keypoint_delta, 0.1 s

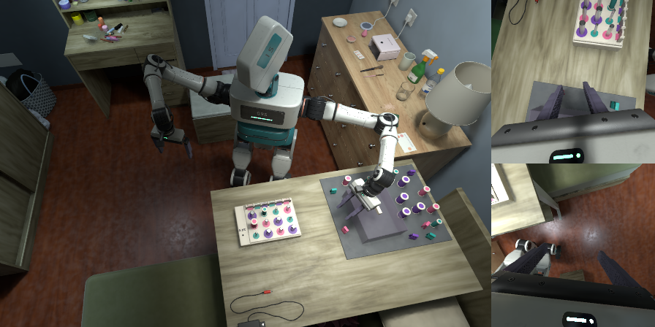R -331 1124 715, 0 100 0, -98 0 22, 128. L 430 1229 466, -36 91 -18, -46 0 89, 50. Base. Camera 1375, -1 86 50, 100 1 0

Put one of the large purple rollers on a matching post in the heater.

R500500500 L546498506506504493517504499 B500500500
